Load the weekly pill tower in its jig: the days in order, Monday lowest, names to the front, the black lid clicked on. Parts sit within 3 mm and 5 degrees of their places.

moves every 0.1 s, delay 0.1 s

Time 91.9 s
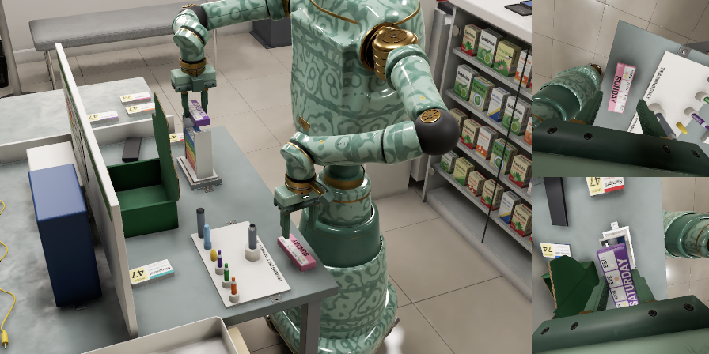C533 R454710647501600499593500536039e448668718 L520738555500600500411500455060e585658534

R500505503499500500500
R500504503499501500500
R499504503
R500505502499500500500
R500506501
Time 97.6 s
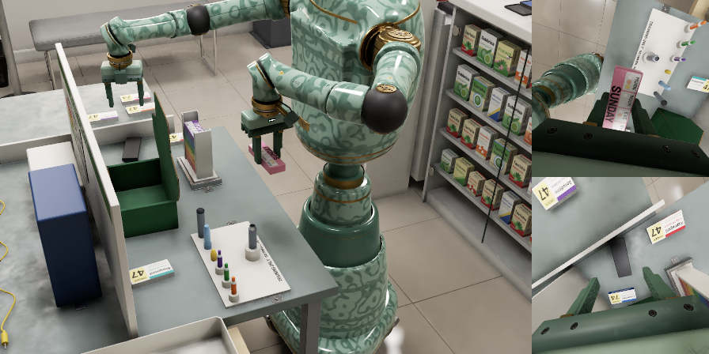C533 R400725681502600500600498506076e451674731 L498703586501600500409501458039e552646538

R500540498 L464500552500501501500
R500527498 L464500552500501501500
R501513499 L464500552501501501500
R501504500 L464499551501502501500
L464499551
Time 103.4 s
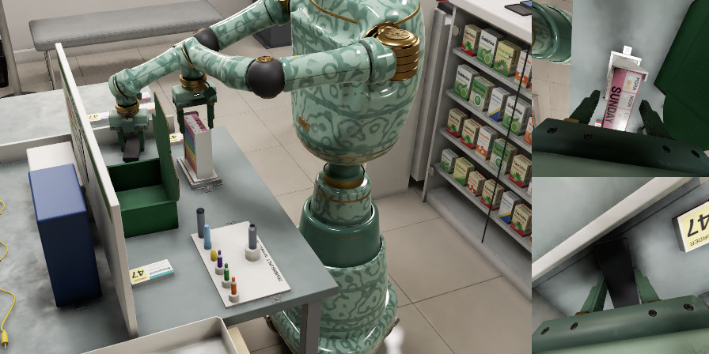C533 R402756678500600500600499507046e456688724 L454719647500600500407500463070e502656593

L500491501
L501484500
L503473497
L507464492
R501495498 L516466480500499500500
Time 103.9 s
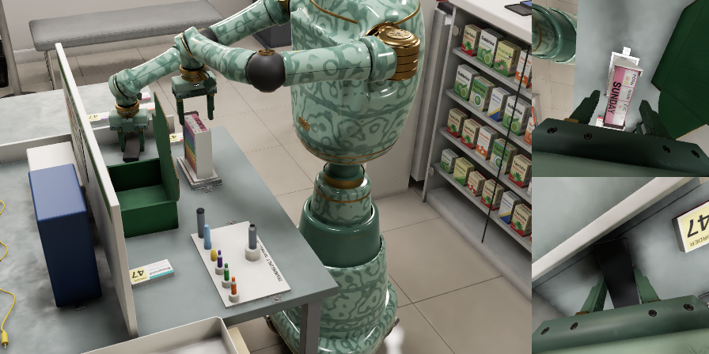C533 R402756678501600500600499507046e456688724 L455708645500600500407500463070e503648590

R502487496 L528480466
R502475494 L536492455
R503465495 L539497452500499499500
R503454497 L539498452
R502444497 L539499453500499499500
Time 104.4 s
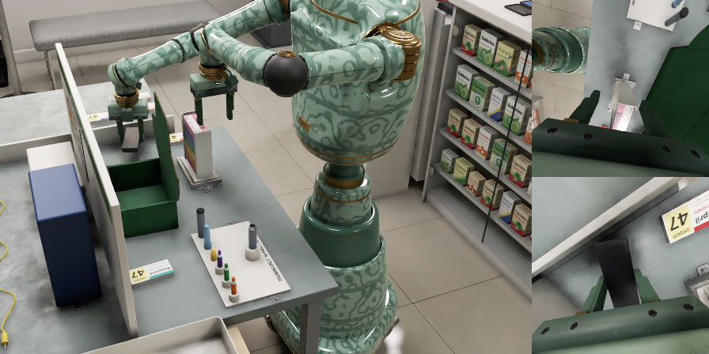C533 R403742676500600500600500507046e454683727 L472702623499600500408499462070e516643564

R502438496 L539499453
R503436496500500500500 L539499452499498499500
R511439497500499500500 L539499452
R524445498500497499500 L540499453500499499500
R540461499500495499500 L539499454500499499500
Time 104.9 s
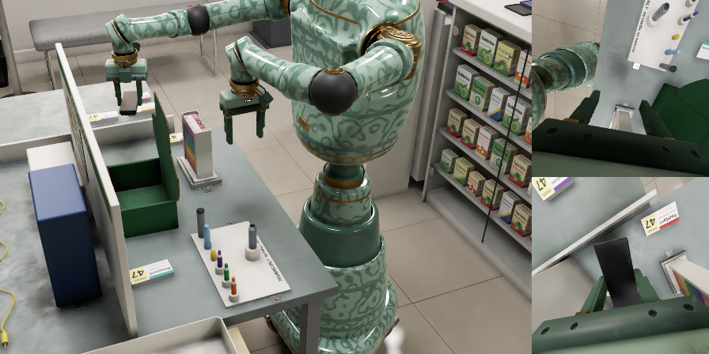C533 R408710674499600500600501509046e449668732 L492702598499600500409499459070e541642543

R554480499500493499500 L536499457
R562494495500492499500 L529499465
R562500487501491498500 L521499474499499499500
R557501475501490498500 L513500484
R550501462500490499500e494501470 L506501493
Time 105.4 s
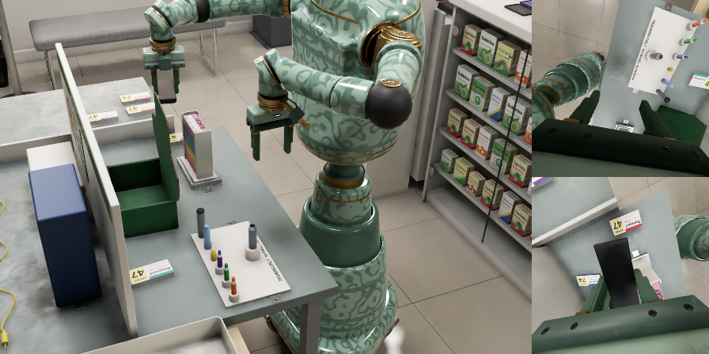C533 R440704666499600500597501526046e450664737 L506701581500600500409500458070e562644535

R543502455500491499500e494503459
R536503453500492499500e496503454
R528505460500494500500e499505459 L500499500
R519509472499496500500
R511509485
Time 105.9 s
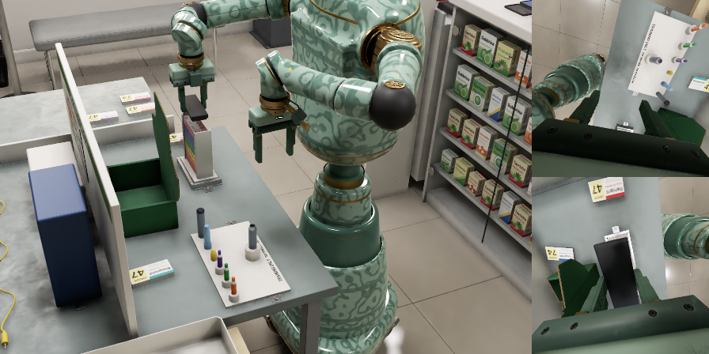C533 R455707647500600501593500537046e448667717 L506701581500600500409500458070e562644535

R504505495
R501501499
hold
hold
R500500501500499500500
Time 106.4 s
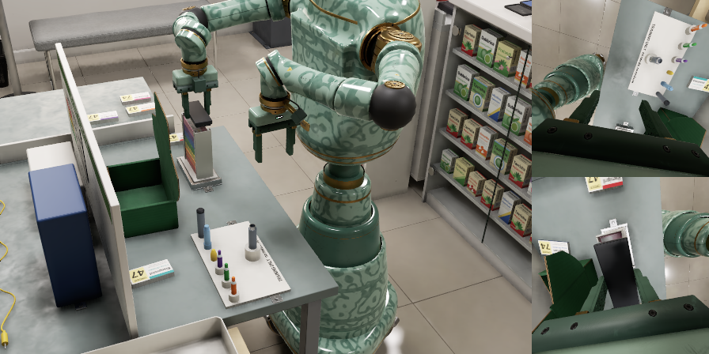C533 R456708645500600500593500537046e448668716 L506701581500600500409500458070e562644535

R499502503
R499504504
R499505504
R499504503500499500500
R499504503
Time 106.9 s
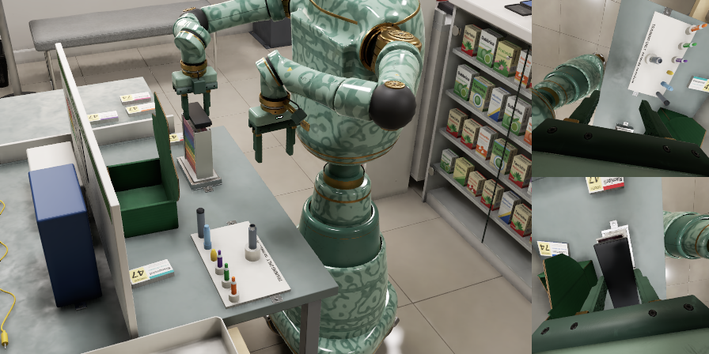C533 R455711647500600500592500538046e449670717 L506701581500600500409500458070e562644535

R499504502
R499505502
R500505501
R500505501
R500505500
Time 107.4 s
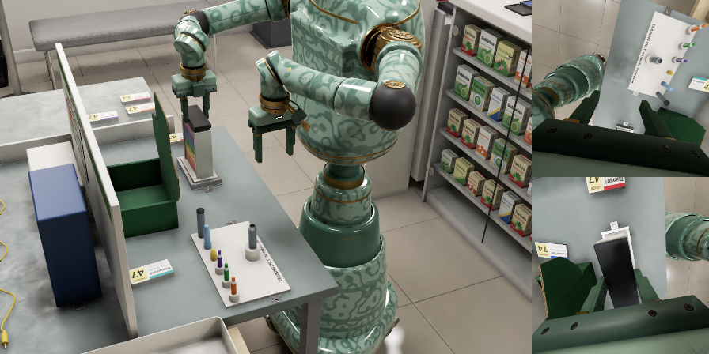C533 R455714647500600500592500538046e449672718 L506701581500600500409500458070e562644535

R500506500
R501506500
R501508500
R501510500
R501512500
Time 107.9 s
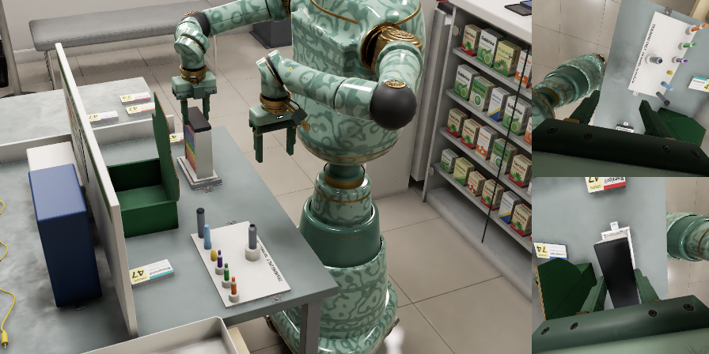C533 R455714647500600500592500538046e450673718 L507701581500600499409500458070e562644535

R501515500
R501516500
R500500499
hold
hold
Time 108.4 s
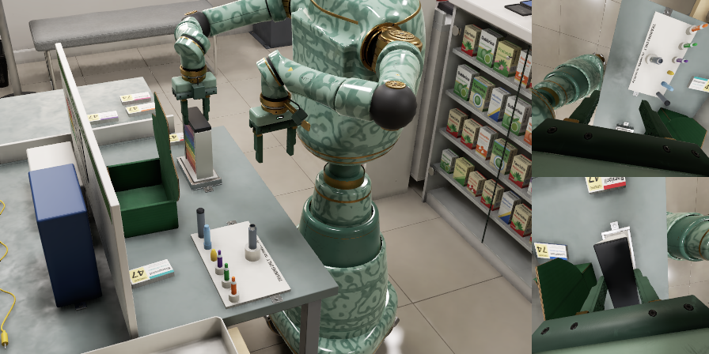C533 R454714647500600500592500538046e449672718 L506701581500600500409500458070e562644535

hold
hold
hold
R501499500
R502498500
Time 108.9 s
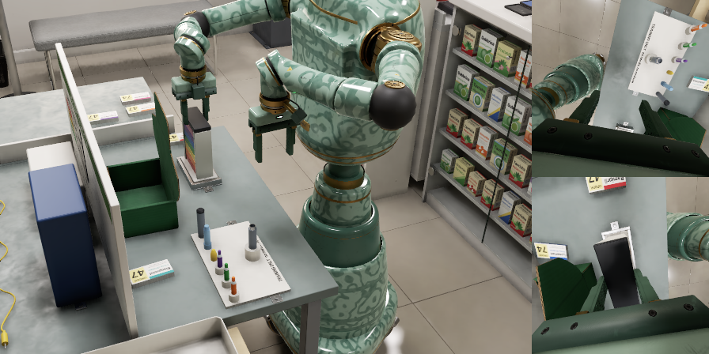C533 R454714647500600500592500538046e449672718 L506701581500600500409500458070e562644535

hold
hold
hold
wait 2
R501498500500499500524
hold
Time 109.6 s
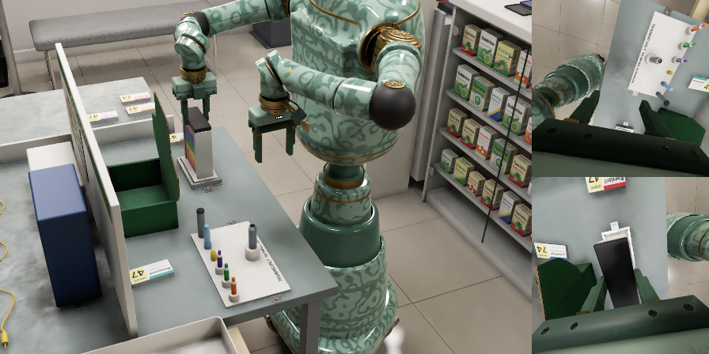C533 R455714647500600500592500539067e449672718 L506701581500600500409500458070e562644535

hold
hold
R500498500
R500495500
R500486501
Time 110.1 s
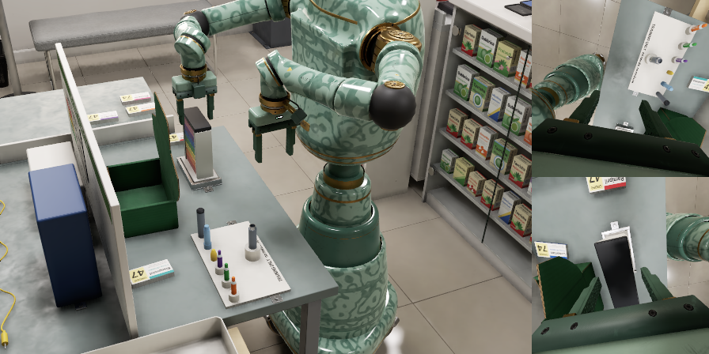C533 R455713647500600500592500539070e449671718 L506701581500600500409500458070e562644535

R501472502
R505464514
R513465533
R519472548e500478543
R521480553e504485548
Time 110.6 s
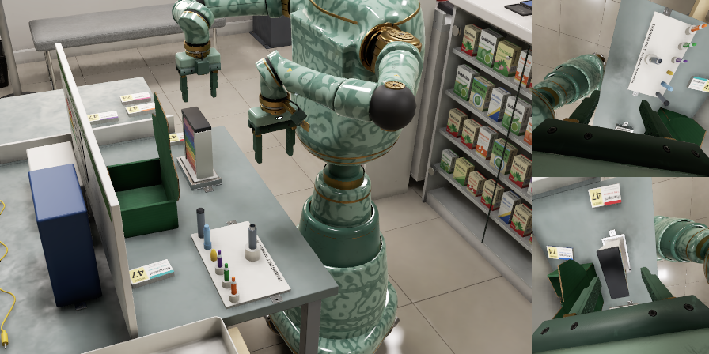C533 R459697659499600500592501539070e447658729 L506701581500600500409500458070e562644535

R519486547e506488545
R515491535e507491533
R509495522
R505498510
hold
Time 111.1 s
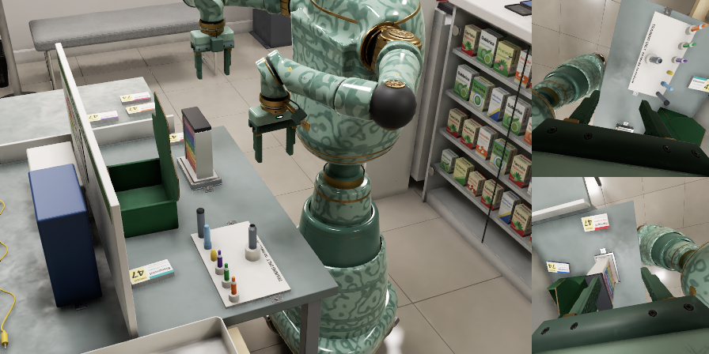C533 R466693675499600500592501539070e450654744 L506701581500600500409500458070e562644535

R500500500
hold
hold
hold
hold
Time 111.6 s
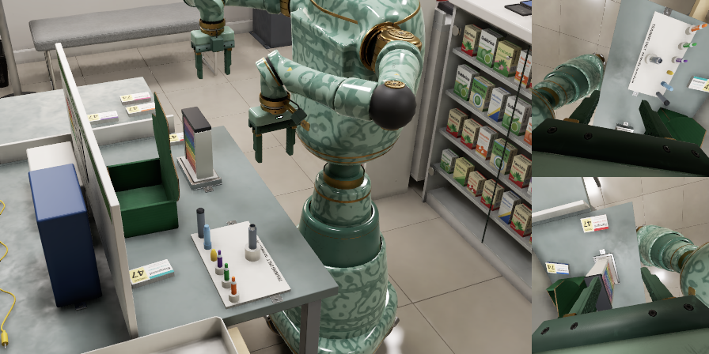C533 R466693675500600500592500539070e450654744 L506701581500600500409500458070e562644535

hold
hold
hold
hold
hold
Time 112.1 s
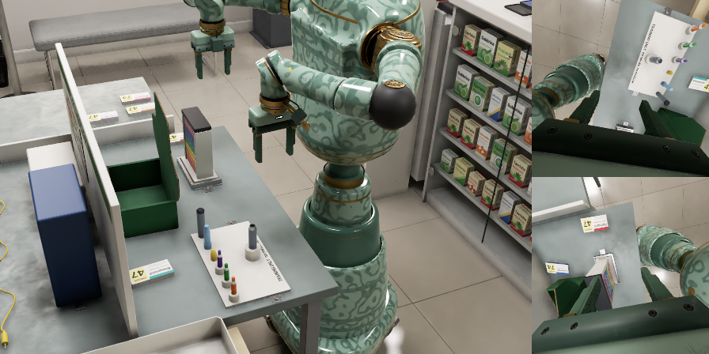C533 R466693675500600500592500539070e450654744 L506701581500600500409500458070e562644535

done
